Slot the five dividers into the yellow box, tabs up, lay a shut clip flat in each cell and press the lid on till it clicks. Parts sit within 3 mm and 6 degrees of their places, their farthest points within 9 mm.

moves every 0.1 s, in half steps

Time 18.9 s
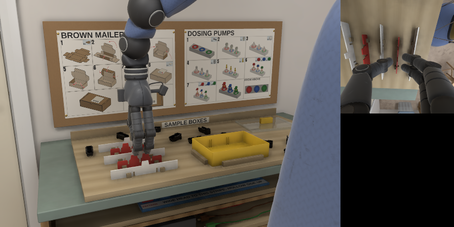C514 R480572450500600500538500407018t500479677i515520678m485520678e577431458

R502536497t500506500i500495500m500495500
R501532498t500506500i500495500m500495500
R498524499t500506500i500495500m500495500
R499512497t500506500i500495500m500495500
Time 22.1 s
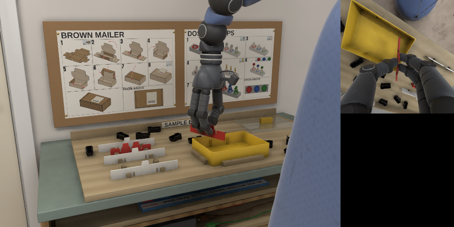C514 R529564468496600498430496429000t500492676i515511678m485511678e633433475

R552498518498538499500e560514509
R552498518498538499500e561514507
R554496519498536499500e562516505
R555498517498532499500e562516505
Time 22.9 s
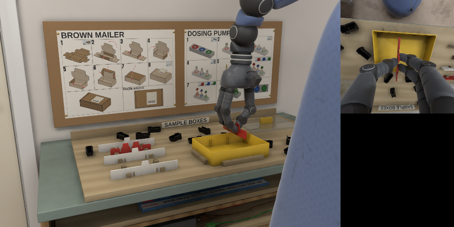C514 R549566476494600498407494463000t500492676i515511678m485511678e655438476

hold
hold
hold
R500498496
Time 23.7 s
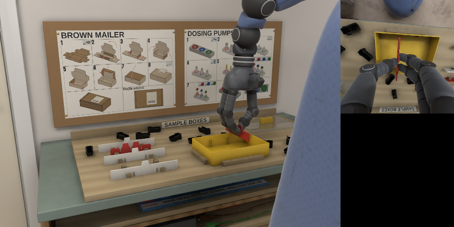C514 R551567475495600498408494462000t500492676i515511678m485511678e656439476

R504502493
R504502493
R502502492t500524487i500479490m500480490
R502504492
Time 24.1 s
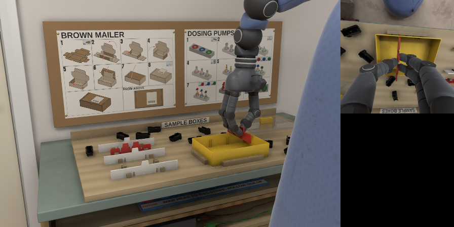C514 R552568474495600498408494462000t500492676i515511678m485511678e657439477

R501506494
R499506497
R498508499
R499508497
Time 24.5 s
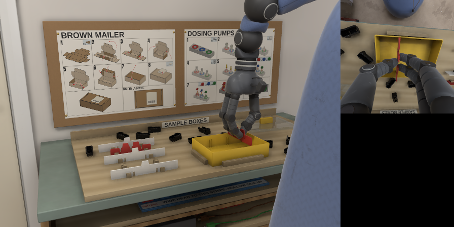C514 R552570474495600498408494462000t500492676i515511678m485510677e657441478

R499508497
R499508497
R499510497
R499512497
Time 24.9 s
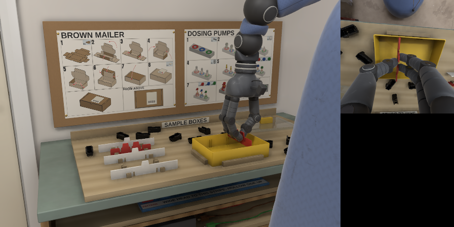C514 R552572474495600498408494462000t500492676i515511678m485510677e656442479

R499512497e497506505
R499512497
R500510496
R502512497
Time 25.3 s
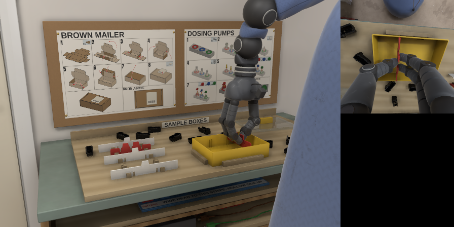C514 R552574474495600498408494462000t500492676i515511677m485510677e655442479

R501512498
R501512498
R499512497
R499512497
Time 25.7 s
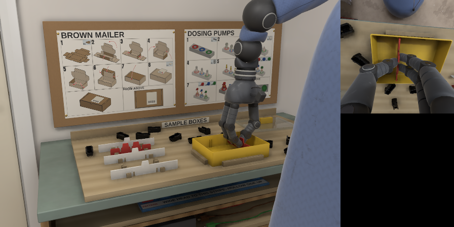C514 R552576474495600498408494462000t500492676i515511677m485510677e655444480

R501512498
R501510498
R501510498
R499508497
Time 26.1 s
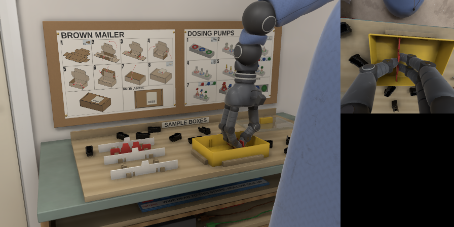C514 R552579474495600498408494462000t500492676i515511677m485510677e654445481

hold
hold
R501504498
R501506498
R501508498e506522513
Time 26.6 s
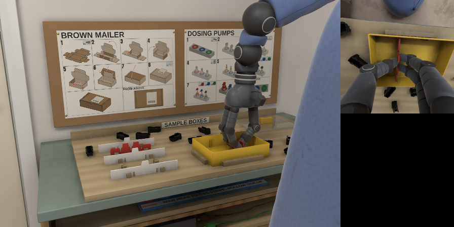C514 R552579474495600498408494462000t500492676i515510677m485510677e654445482

Re505524515
hold
R499508497
hold
Rt500518491i500484493m500485493
R499504497t500506497i500494498m500495498
R499500497t500499500i500501500m500501500
R499498497t500498500i500502500m500502500
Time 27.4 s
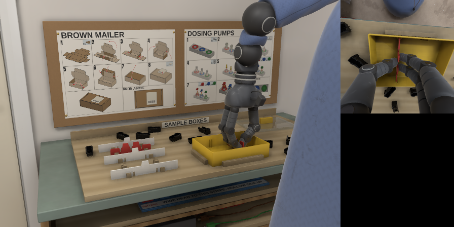C514 R552579474495600498408494462000t500490676i515511678m485511677e655447483

R499496497t500497500i500503500m500503500
R499486497t500496500i500504500m500504500
R499470497t500485500i500512500m500512500
R499454497500492500500t500488500i500509500m500509500
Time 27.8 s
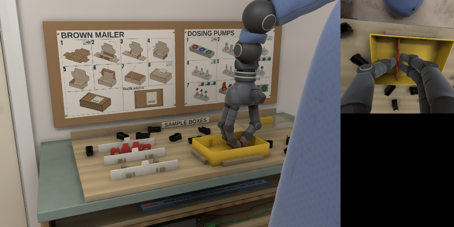C514 R552577474495600498408494462011t500484676i515517678m485517677e656446482

R497448498500484500500e511474478
R479458496500474500500
R460470497503468499500
R445486497503464499500
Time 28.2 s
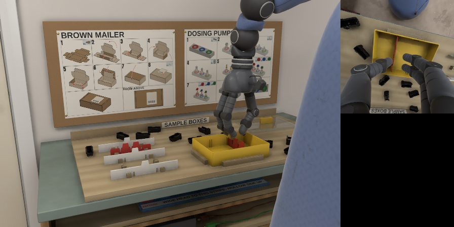C514 R549569474495600497414494450025t500476676i515523678m485523677e653441478

R437492499502464501500
R437498496500464500500e437492504
R437498496502464501500e434490500
R435498495502464501500e434492500
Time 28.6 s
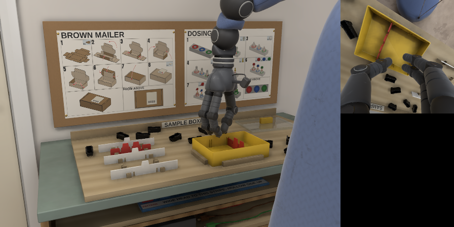C514 R537568474496600497430495429025t500476676i515523678m485523677e639438478

R435498495502466501500e436496501
R436498498502466501500e436498498
R437498496502464501500e437498496
R435498495502464501500e436498494
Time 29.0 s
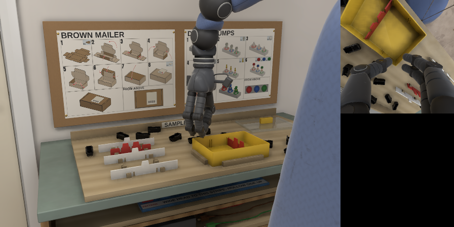C514 R522568474497600497453496412025t500476676i515523678m485523677e625436477

R435498495502464501500e436498494
R437498496502464501500e435498491
R437498496502466501500
R437498496503466502500
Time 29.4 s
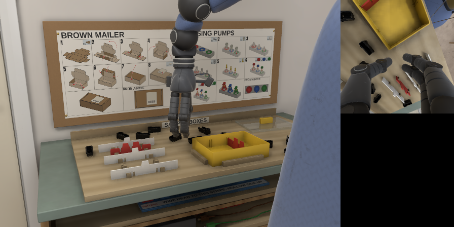C514 R508568473498600497478496403025t500476676i515523678m485523677e611435474

R437498496503464502500
R437498496503464499500
R435498495503464499500e429498478
R435498495503466499500e433498475
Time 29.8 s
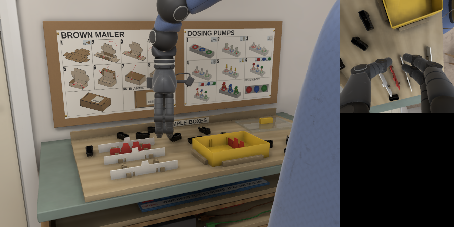C514 R495568473499600498504498400025t500476676i515523678m485523677e597434470

R437498496502466501500e436500475
R437498496502464501500
R437498496502466501500
R435500495503474499500
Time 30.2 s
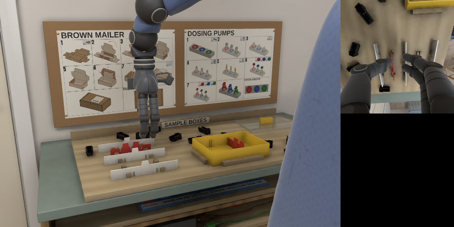C514 R481567473500600499529499404025t500476676i515523678m485523677e583434464

R438504497502482501500
R451510496502490501500
R469512497
R485508498
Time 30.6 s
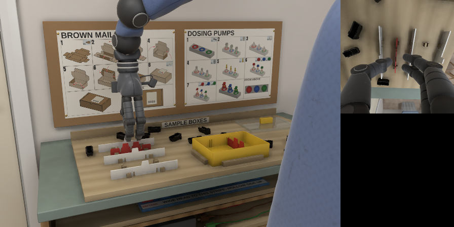C514 R471570473501600499537499407025t500476676i515523678m485523677e573437461

R494500499
hold
hold
R500508500t500504500i500497500m500497500
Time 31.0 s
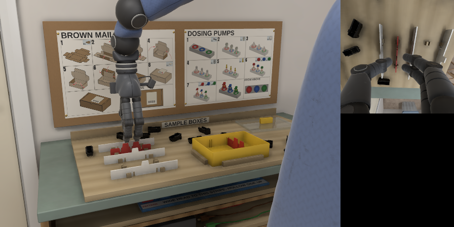C514 R470570473500600500537500407025t500476676i515523678m485523677e573437461

R502520501502498501500i500496500
R503530502t500504500i500496500m500496500e490516508
R503532499t500504500i500496500m500496500
R501530498t500504500i500496500
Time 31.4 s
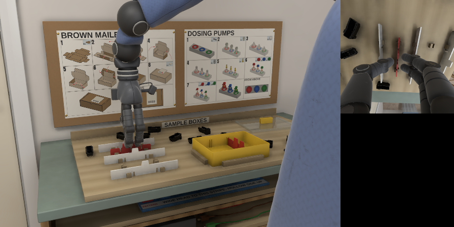C514 R471576474500600500538500407016t500480676i515519678m485519677e572440463

R499522497t500504500i500496500m500496500
R499510497t500504500i500496500
Rt500504500i500496500m500496500
Rt500504500i500496500m500496500
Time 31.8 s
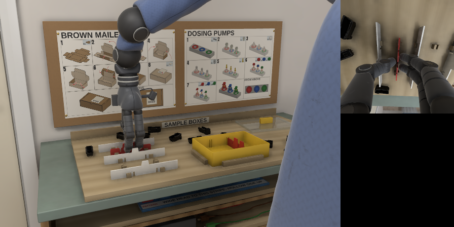C514 R471579474500600500538500407008t500485676i515515678m485516677e571441464

R499498497t500504500i500496500
Rt500504500i500496500m500496500
R499498497t500504500i500495500
R499486497t500499500i500501500m500496500
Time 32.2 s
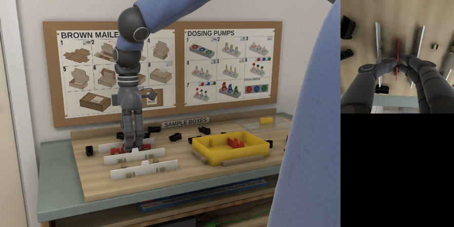C514 R471579474500600500538500407000t500489677i515511678m485512678e571441464

R499474497t500505498i500496498m500497499
R499456497t500515492i500488494m500490495
R504446498500502500500t500524487i500481491m500484492
R515448498500512500500t500525486i500480490m500482491
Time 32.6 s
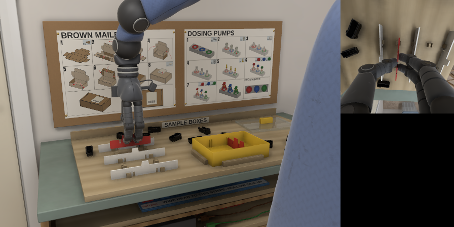C514 R471571474499600500537500407000t500490676i515510677m485510677e574438462

R528460496500522500500i500480491m500483492e531482503
R540472496500530500500e539488512
R545484495498534499500e546498521
R550494495498538499500e549504528
